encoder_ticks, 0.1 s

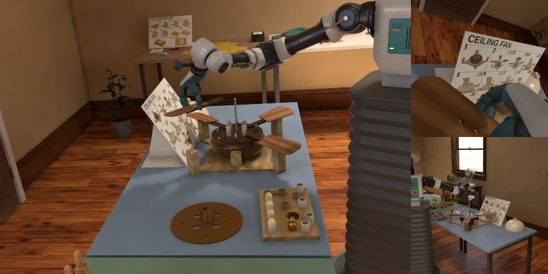R joints 12 65 91 34 -108 98, 355 -645 1033, 2 11 -99, -26 -96 -11, 70, tips 15 5 125, 23 90 126, 6 89 125, -10 43 56, -22 41 51. Torso joints 400. Base. Camera 1511 335 1524, -72 -58 -38, -60 80 -9
2181,2789,3083,2436,814,3158,70,15,5,125,23,90,126,6,89,125,-10,43,56,-22,41,51,400,0,0,2048

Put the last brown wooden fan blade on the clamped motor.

2167,2779,3078,2428,830,3162,56,16,30,123,23,79,126,6,76,124,-10,43,56,-21,41,51,400,0,0,2048
